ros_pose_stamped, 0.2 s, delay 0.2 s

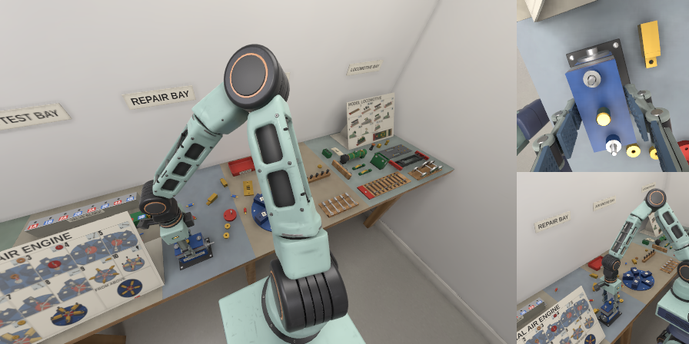R 324 237 90, -1 0 -100, 100 -1 -1, 54. Base. Camera -5 104 715, 65 -27 -71, -38 -92 0
pose: {position: {x: 0.3243, y: 0.2369, z: 0.0904}, orientation: {x: -0.711, y: -0.704, z: 0.002, w: 0.002}}
gripper: {position: 0.0544}
base: {forward: 0.0000, left: 0.0000, turn_left: 0.000}

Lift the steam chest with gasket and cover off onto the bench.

pose: {position: {x: 0.3246, y: 0.2369, z: 0.0907}, orientation: {x: -0.710, y: -0.704, z: 0.002, w: 0.002}}
gripper: {position: 0.0375}
